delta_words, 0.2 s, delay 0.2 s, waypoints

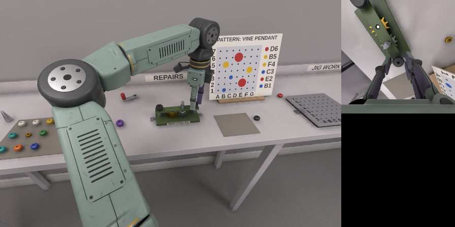R 91 374 496, 0 100 0, 38 0 93, 35. Camera 444, 0 66 76, 100 0 0

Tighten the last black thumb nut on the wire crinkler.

R right 0 tipaway 0 close 35
